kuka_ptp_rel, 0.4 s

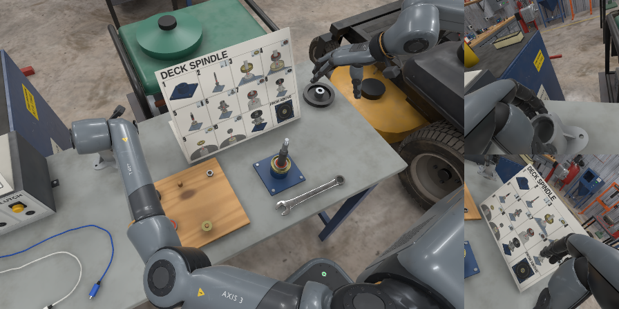R joints 36 93 -26 123 -96 60 -155, 482 -199 247, 1 0 -100, 94 35 1, 96, tips 17 -13 122, 29 106 123, 6 107 125, -18 107 121. L joints 52 45 -38 57 46 -55 49, 784 375 122, 11 -22 -97, -89 -45 0, 43, tips 15 -16 123, 26 -75 125, 6 -76 125, -13 -40 61. Torso joints 728. Base. Camera 183 351 822, 43 -30 -85, -59 -81 -1

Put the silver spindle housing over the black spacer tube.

R: PTP_REL {A1 0.02, A2 -0.06, A3 -0.03, A4 -0.06, A5 -0.03, A6 0.02, A7 -0.03}
L: PTP_REL {A1 -5.35, A2 7.43, A3 5.38, A4 20.52, A5 8.58, A6 -7.05, A7 -7.98}
L: GRIP(28.0)
L: SET_ring({ring_x 0.0, ring_y -1.0, ring_z -1.9})
